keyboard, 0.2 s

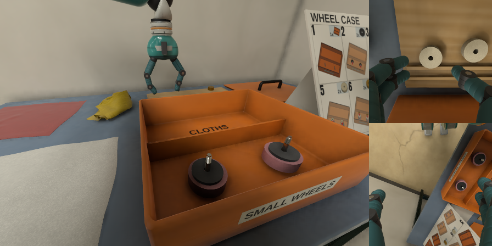R 189 -142 -18, 0 100 0, -71 0 71, 126, tips 0 -75 146, 12 74 147, -12 74 147. L -63 126 455, 0 100 1, 97 0 24, 60, tips 0 39 145, 12 -38 146, -12 -38 147. Base. Head 45 30. Camera 201, 0 50 87, 100 0 0

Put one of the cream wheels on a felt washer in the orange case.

L> d1 f8
